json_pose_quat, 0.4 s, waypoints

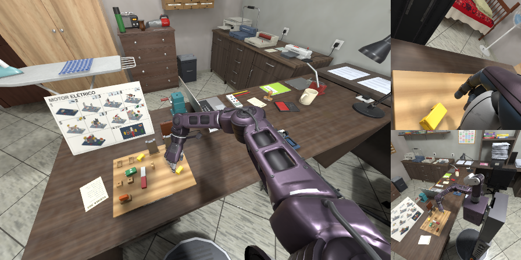R 457 -11 65, 0 -1 -100, -81 59 0, 36, tips 13 6 104, 12 72 105, 5 37 62, -9 34 55, -18 32 50. Base. Head -13 46. Camera 130 -19 614, 68 -15 -72, -22 -98 0
{"arm": {"position": [0.457, -0.011, 0.065], "rotation": [0.002, 0.453, -0.891, 0.002], "gripper": 0.036, "thumb": [0.013, 0.006, 0.104], "index": [0.012, 0.072, 0.105], "middle": [0.005, 0.037, 0.062], "ring": [-0.009, 0.034, 0.055], "little": [-0.018, 0.032, 0.050]}, "base": [0.000, 0.000, 0.000], "head": [-0.219, 0.799]}

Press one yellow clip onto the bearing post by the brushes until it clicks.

{"arm": {"position": [0.453, -0.014, 0.065], "rotation": [0.002, 0.383, -0.924, -0.001], "gripper": 0.020, "thumb": [0.013, 0.013, 0.104], "index": [0.013, 0.063, 0.105], "middle": [0.005, 0.036, 0.062], "little": [-0.018, 0.032, 0.049]}, "base": [0.000, 0.000, -0.001]}
